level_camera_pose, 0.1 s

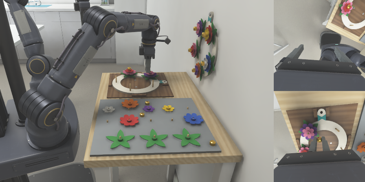R 58 398 990, -1 100 0, 6 0 -100, 17. L -263 222 1137, 0 100 0, 37 0 -93, 110. Base. Camera 473, 1 47 89, 100 -1 0
R515600497499600500506500400017 L434555534500600500537500407110 B500500500

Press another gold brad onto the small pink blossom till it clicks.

R518600506500600500506500400000
